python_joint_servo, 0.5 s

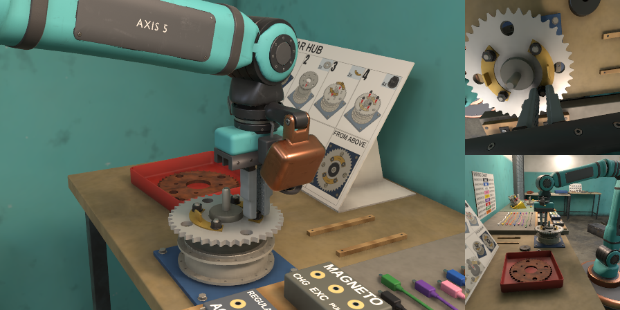R joints -16 -7 111 0 76 101, 563 139 105, 1 0 -100, 100 8 1, 12. Base. Camera 180 -513 438, 44 84 -32, 89 -46 0
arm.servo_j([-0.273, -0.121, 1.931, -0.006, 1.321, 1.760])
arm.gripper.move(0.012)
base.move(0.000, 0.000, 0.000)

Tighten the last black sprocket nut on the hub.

arm.servo_j([-0.273, -0.117, 1.929, -0.005, 1.328, 2.929])
arm.gripper.move(0.000)
